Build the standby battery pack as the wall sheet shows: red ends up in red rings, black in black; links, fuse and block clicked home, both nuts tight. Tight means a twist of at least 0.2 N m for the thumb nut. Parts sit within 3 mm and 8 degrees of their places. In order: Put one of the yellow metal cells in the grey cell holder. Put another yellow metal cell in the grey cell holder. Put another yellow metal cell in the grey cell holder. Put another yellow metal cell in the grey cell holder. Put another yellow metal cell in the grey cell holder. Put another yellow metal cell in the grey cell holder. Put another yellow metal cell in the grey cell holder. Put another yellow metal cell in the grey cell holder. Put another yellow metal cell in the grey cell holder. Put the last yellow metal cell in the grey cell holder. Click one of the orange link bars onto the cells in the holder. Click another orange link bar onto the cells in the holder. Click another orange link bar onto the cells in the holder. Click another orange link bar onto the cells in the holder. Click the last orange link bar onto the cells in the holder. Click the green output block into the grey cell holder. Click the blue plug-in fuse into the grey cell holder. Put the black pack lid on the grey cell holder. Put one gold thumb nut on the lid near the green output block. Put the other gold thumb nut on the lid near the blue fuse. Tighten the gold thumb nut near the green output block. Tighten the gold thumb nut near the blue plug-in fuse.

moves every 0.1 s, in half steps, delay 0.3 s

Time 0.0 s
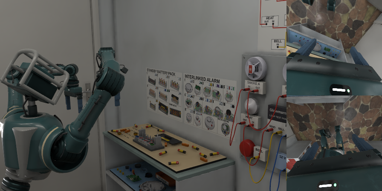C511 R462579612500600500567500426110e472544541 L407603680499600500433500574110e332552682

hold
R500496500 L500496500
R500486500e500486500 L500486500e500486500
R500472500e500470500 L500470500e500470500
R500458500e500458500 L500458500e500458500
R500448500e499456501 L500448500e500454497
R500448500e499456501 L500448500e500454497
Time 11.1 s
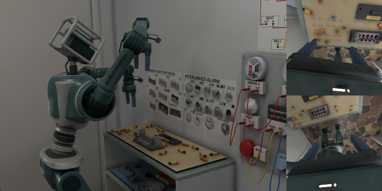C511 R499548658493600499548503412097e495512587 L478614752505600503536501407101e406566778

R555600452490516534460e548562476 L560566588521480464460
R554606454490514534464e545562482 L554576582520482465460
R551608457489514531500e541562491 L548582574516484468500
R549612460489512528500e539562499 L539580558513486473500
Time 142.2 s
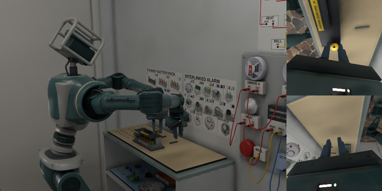C511 R540630642507591541415527455022e508566552 L515639686499600502599501516024e462572736

hold
L499502502
L499500502501500498510
hold
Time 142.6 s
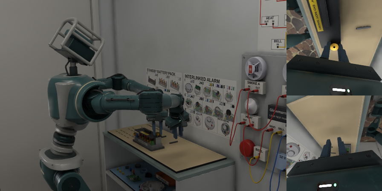C511 R540629642507591541415527455022e508566552 L515641686499600502599501516024e462573736

hold
hold
L500498500
L500488500
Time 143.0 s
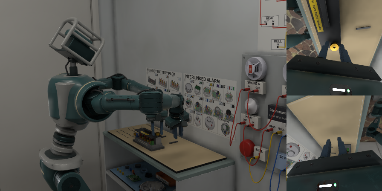C511 R540630642507591541415527455022e508566552 L515641686499600502599500516034e461573736

L499476497
L499462497
L499454502
L491458518500508500500
L480468539499518502503
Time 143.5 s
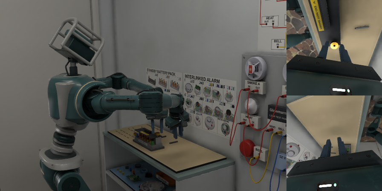C511 R540630642507591541415527455022e508566552 L515638686499600502599500516034e461572736

L467482567499528502500
L456492591500536500500
L446506606502542501500
L441514614502544501500
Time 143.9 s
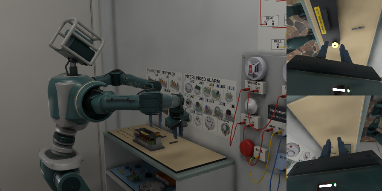C511 R540630642507591541415527455022e508566552 L512630691499600502600501508037e459567740

L440526616501546503500
L441532617499546502500
L444542614499544502500
L445548607500542500500
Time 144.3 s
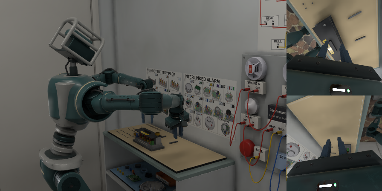C511 R540630642507591541415527455022e508566552 L502630710499600502598501482037e446567757

L449554593502538501500e427520539
L459556578502532501500e439516528
L470554557502524501500
L480548539500516500500
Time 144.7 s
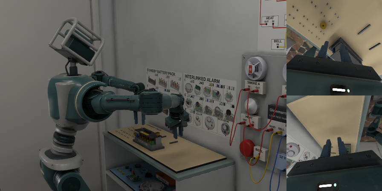C511 R540630642507591541415527455022e508566552 L489640736499600501586501449037e427572771

L488534523500510500500
L494524510
L500512504
hold
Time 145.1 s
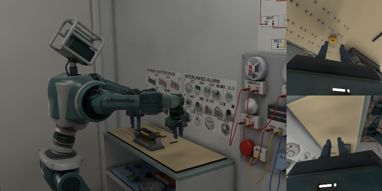C511 R540630642507591541415527455022e508566552 L483651746498600500577502436037e417576775

L500500500
hold
hold
hold
L500508500
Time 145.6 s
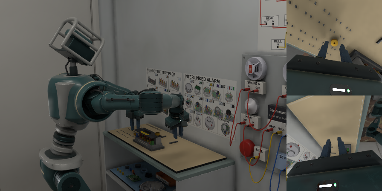C511 R540630642507591541415527455022e508566552 L482653747498600501576502435037e417577775

L500516500
L500524500
L500524500500502500500
L500522500
L500516500
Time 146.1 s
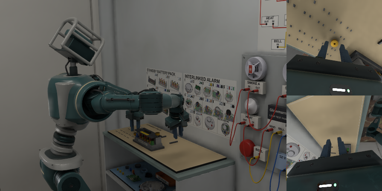C511 R540630642507591541415527455022e508566552 L482654747498600501576502435037e417578775

L501510498
L501504498500500500463
hold
hold
